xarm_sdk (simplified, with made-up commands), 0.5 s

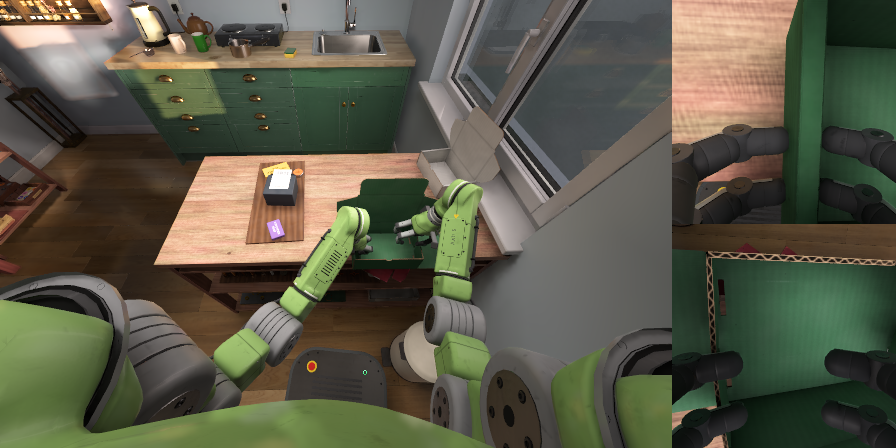R 524 -201 853, 4 30 -95, -17 94 29, 47, tips 18 -31 131, 18 32 130, -18 32 131, -18 -32 131. L 492 -12 809, 23 -4 -97, 11 -99 7, 17, tips 19 29 132, 18 -4 129, -18 -5 130, -18 29 130. Base. Camera 101 8 1524, 57 5 -82, 9 -100 0
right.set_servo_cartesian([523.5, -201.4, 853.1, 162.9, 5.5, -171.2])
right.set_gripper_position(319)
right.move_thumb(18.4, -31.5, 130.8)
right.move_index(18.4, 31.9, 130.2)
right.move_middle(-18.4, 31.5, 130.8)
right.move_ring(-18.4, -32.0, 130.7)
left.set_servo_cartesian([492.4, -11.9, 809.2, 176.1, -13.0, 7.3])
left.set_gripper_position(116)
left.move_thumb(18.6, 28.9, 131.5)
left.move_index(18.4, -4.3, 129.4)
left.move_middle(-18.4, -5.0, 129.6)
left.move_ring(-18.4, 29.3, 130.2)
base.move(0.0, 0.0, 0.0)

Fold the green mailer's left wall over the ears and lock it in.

right.set_servo_cartesian([520.0, -199.4, 840.8, 161.0, 4.4, -171.3])
right.set_gripper_position(336)
right.move_thumb(18.6, -33.7, 132.7)
right.move_index(18.4, 32.2, 130.3)
right.move_middle(-18.4, 32.2, 130.7)
right.move_ring(-18.4, -39.9, 134.6)
left.set_servo_cartesian([492.8, -12.8, 807.5, 176.5, -12.4, 7.0])
left.set_gripper_position(0)
left.move_thumb(18.5, 15.6, 126.5)
left.move_index(18.4, 16.3, 114.4)
left.move_middle(-18.4, 13.7, 115.4)
left.move_ring(-18.4, 7.9, 121.8)
base.move(0.0, 0.1, 0.0)
